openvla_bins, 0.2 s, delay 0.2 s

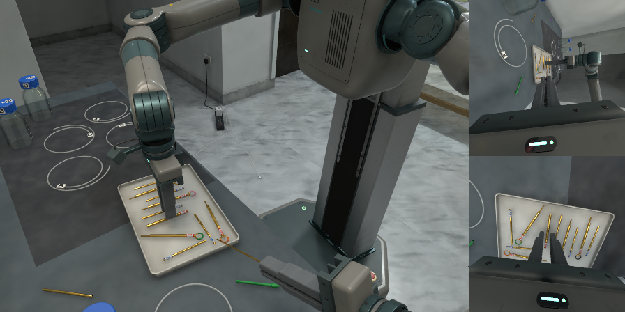R -151 123 811, 0 80 61, -48 -53 70, 16. L 57 177 561, -64 -14 75, -24 -90 -37, 3. Base. Camera 1425, 0 -80 -61

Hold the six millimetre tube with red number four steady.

128 133 133 128 128 128 32 128 128 128 128 128 128 9 128 128 128
